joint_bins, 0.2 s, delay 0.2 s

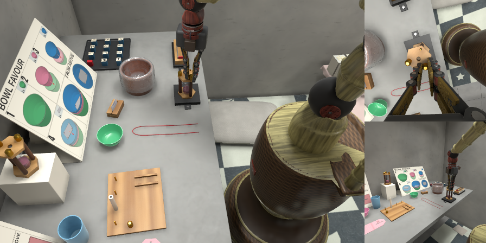R joints 26 -14 36 99 0 59 -101, 433 -196 129, 0 0 -100, -97 26 -1, 12. Torso joints 35. Camera 520 569 801, -5 -64 -77, -100 8 0

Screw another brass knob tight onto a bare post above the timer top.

127 128 128 129 127 127 215 16 128
